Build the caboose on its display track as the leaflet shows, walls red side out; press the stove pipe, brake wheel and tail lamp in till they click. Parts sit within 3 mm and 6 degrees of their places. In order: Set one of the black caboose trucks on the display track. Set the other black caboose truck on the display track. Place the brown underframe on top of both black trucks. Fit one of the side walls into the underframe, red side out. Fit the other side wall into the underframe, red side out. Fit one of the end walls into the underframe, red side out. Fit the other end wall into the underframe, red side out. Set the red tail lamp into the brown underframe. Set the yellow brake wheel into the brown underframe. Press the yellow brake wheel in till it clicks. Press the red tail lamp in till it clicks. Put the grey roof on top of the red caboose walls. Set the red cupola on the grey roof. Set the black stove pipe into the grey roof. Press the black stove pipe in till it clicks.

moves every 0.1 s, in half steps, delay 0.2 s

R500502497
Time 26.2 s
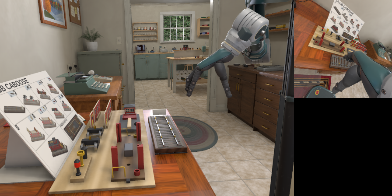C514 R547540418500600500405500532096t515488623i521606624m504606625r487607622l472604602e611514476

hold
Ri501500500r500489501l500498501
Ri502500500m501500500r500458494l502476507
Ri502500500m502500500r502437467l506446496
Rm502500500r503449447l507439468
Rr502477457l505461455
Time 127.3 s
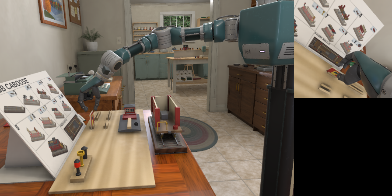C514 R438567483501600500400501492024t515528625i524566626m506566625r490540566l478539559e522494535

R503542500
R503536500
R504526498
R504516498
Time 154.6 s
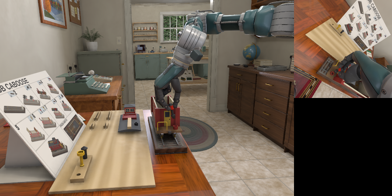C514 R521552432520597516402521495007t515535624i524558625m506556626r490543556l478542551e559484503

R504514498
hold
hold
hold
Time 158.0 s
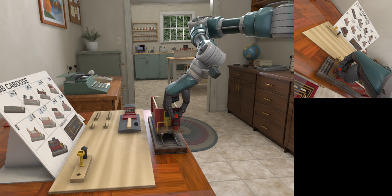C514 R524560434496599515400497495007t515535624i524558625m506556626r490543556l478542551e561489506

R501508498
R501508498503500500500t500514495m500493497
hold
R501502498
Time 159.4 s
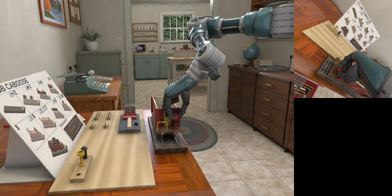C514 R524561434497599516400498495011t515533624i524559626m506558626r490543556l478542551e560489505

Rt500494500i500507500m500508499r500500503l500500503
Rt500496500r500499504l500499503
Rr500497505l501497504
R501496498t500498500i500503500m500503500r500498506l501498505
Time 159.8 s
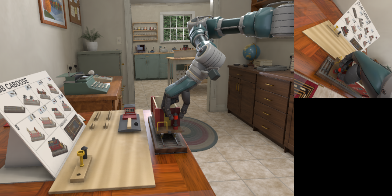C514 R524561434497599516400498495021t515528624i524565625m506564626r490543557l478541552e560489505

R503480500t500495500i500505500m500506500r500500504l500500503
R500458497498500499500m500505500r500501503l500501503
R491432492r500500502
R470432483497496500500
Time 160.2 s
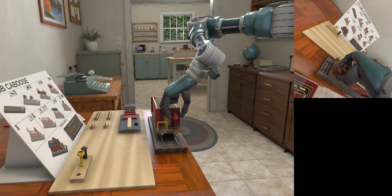C514 R524560434497599516400498495030t515525624i524569625m506569625r490541564l478539558e561489505

R436460467497492500500e484470484
R409494452496488499500e467480464
R396514446494486498500l501499500e461488456
R396520446493486499500e462498455
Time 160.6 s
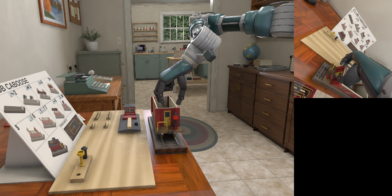C514 R518548431497599514400498492035t515522624i524572626m506572625r490541566l478540559e560484505

R399520449493488499500e462500449
R400520447493488499500e461500444
R399520446493486499500
R396520446492486501500
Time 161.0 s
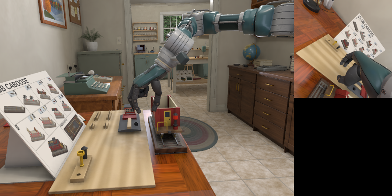C514 R497551420498599510401500483036t515522624i524572626m506572625r490541566l479539559e551484494

R398522448492486501500
R399522449493488499500
R399520449494488500500e466516416
R405522451493488502500e473520414
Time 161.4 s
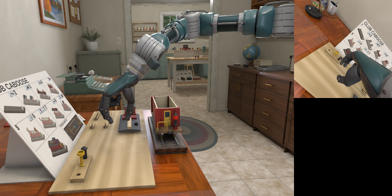C514 R476555409499600505404501474036t515522624i524572626m506572625r490541566l479539559e544486481

R418528457493488502500e477532415
R438538468496492502500e485538425
R461546481499496502500
R482546490499498502500
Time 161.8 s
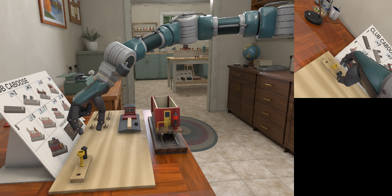C514 R457559399500600500406500465036t515522624i524572626m506572625r490541566l479539559e538492464

R495538496
R501524498
hold
hold
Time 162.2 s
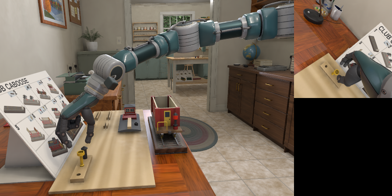C514 R451567397501600499407500463036t515522624i524572626m506572625r490541566l479539559e537499455

hold
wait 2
R504508498
R506516500500498500500
R507526498
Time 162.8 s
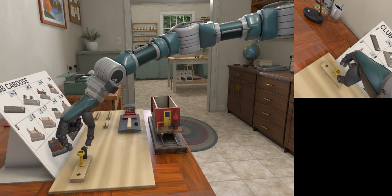C514 R451569397500600499407500463036t515522624i524572626m506572625r490541566l479539559e537499455

R504526498
R504524498501500498500
R504516498
hold
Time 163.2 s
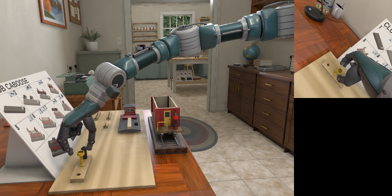C514 R451573396500600499407500463036t515522624i524572626m506572625r490541566l479539559e537502454

hold
hold
Rt500505500i500494500m500495500
hold
Rt500505500i500494500m500495500
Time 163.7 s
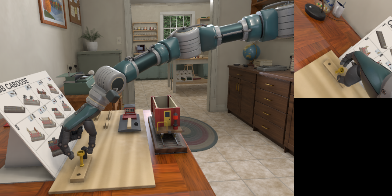C514 R452575396501600499407501463036t515522624i524572626m506572625r490541566l479539559e537503453

Rt500505500i500494500m500495500
Rt500504500i500494500m500495500
Rt500504500i500494500m500495500
Rt500504500i500494500m500495500
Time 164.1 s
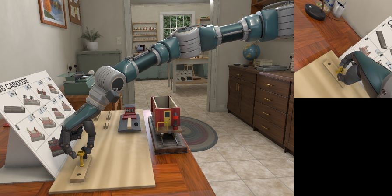C514 R452575396501600499407501463023t515528624i524565626m506566625r490541566l479539559e537503453

Rt501500500i500499500m500495500
Rm500495500
Rt501505499i499496499m500499500
Rt500511497i499493498m500499498r500500499l500501499
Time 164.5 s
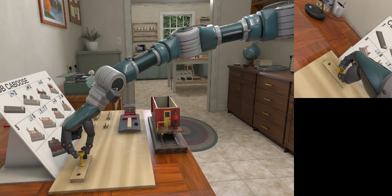C514 R452575396501600499407501463016t514529625i524560626m506560626r490541566l479539559e537503453

Rt500514496i499492498m500498498r500500497l501500497
Rm500496498l501500497
Rt502511497r500500497l501500497
Rm500495498r500500497l500500497
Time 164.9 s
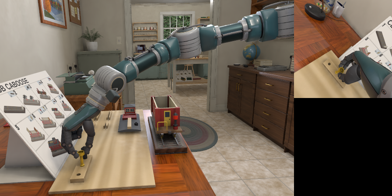C514 R452575396501600499407501463014t514531624i525559626m506560625r490541565l479539558e537503453

Ri498492497
Rr500500497l500500498
R503498500
R503488500t503512497r500501497l500501498
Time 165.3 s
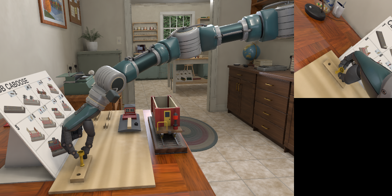C514 R452575396501600499407501463014t514531624i525559626m506560625r490540561l479539554e537503453

R501474498
R501454498
R503440500t502513497r500501499l500501499e497460516
R504440498e497458513
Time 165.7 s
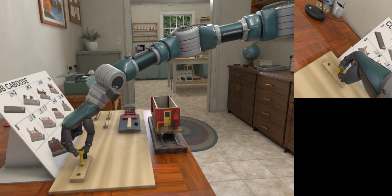C514 R452573396501600499407501463014t514531624i525559626m506560625r490541558l479540552e537502454

R503450500i498492497m500495498r499501499l500501499e499464510
R503466500t503514496i498491497r499501499l500501499
R503478500
Rr500501499
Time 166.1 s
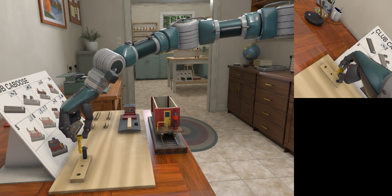C514 R451561396501600499407500463013t514531625i525559626m506560625r490542557l478541551e537495457

hold
Rt503515496m499494498
hold
R504500498i497490497
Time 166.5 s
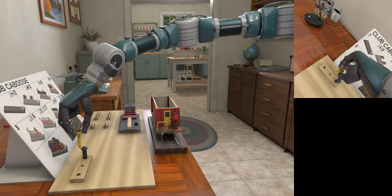C514 R451558397501600499407501463013t514531625i525559626m507560625r490543556l478542551e537494457

Rt503515495m500494497 B498498500
B492492500
B484482500
B475471500
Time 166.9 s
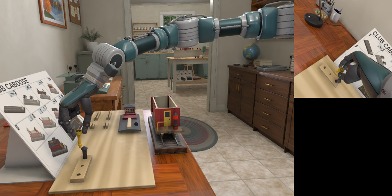C514 R452559396501600499407501463013t515531625i524559626m506559625r490543556l478542551e537494457

B468462500
Rt502511497i498491497m500497499 B461456500
B457451500
B454448500
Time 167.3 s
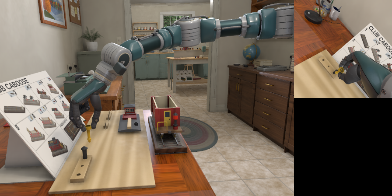C514 R457558408501600499407501462013t515531624i524559626m506559625r490543556l478542551e542493470

B453447499
B455449500
B459452500
B463457501
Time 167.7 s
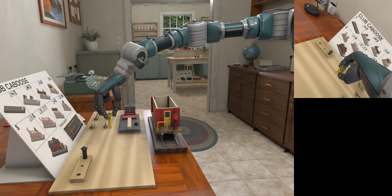C514 R467558432501600499407500463014t515531624i524559626m506559625r490543556l478542551e553494493

B468464500
Rt502512497 B474472500
B483481500
Rt502513496m500496498 B492490500
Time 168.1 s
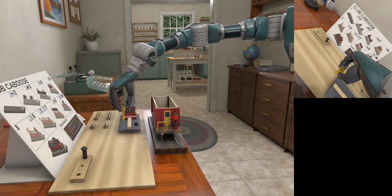C514 R478558455501600499407500462014t515531624i524559626m506559625r490543556l478542551e562493514

hold
Rt502514496i498490496
hold
hold
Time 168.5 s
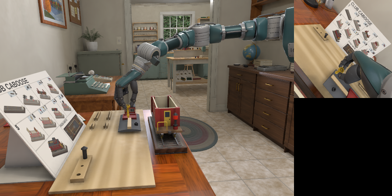C514 R480559462501600499407501463013t515531624i524559626m506559625r490543556l478542551e565493520

hold
hold
hold
Rt502514496m500495498
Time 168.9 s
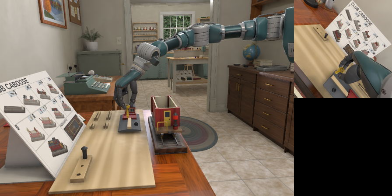C514 R480558462501600499407501463013t514531624i524559626m506559625r490543556l478542551e565493521

Rt502515496
Ri498490497
R504494498
R504480498
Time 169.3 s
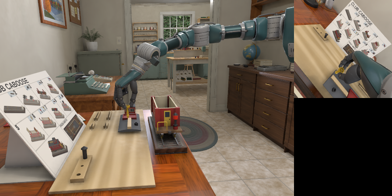C514 R480558462501600499407501463013t514531624i524559626m506559625r490543556l478542551e565493521

R507458501
R513432506
R527418520500500497500
R550424540500500494500e518454581
